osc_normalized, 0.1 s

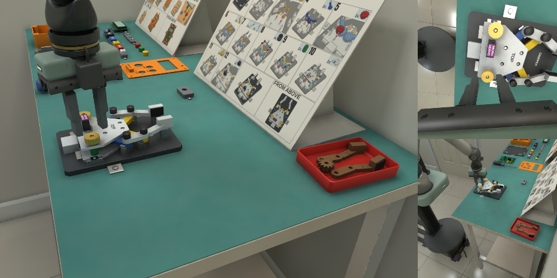R 463 142 73, 0 0 -100, 97 24 0, 31. Camera 410 -401 363, 38 77 -52, 90 -43 3

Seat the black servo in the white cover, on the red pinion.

[0.001, 0.000, -0.014, 0.000, 0.000, 0.000, 0.43]
